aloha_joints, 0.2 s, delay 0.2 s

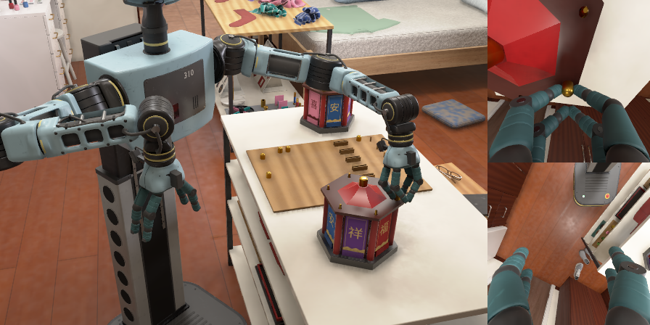R joints 121 72 -105 122 105 -97 -40, 386 -276 314, 0 0 -100, 0 100 0, 112, tips 19 -66 131, 19 66 131, -19 66 131, -19 -66 131. L joints 76 42 -73 68 -102 78 89, 631 277 192, 23 -11 -97, 43 90 0, 12, tips 19 12 130, 19 -16 130, -19 -5 131, -19 5 131. Torso joints 733. Base. Camera 1118 -829 979, -58 63 -51, 74 68 -1
[1.326, 0.733, -1.267, 1.184, -1.786, 1.364, 1.547, 0.11, 0.019, 0.012, 0.130, 0.019, -0.016, 0.130, -0.019, -0.005, 0.131, -0.019, 0.005, 0.131, 2.112, 1.260, -1.841, 2.138, 1.839, -1.692, -0.699, 1.00, 0.019, -0.066, 0.131, 0.019, 0.066, 0.131, -0.019, 0.066, 0.131, -0.019, -0.066, 0.131, 0.733, 0.000, 0.000, 0.000]

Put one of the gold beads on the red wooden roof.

[1.335, 0.734, -1.264, 1.187, -1.784, 1.376, 1.549, 0.15, 0.019, 0.017, 0.130, 0.019, -0.019, 0.130, -0.019, -0.008, 0.131, -0.019, 0.009, 0.131, 2.112, 1.260, -1.840, 2.138, 1.839, -1.692, -0.699, 1.00, 0.019, -0.066, 0.131, 0.019, 0.066, 0.131, -0.019, 0.066, 0.131, -0.019, -0.066, 0.131, 0.733, 0.000, 0.000, 0.000]
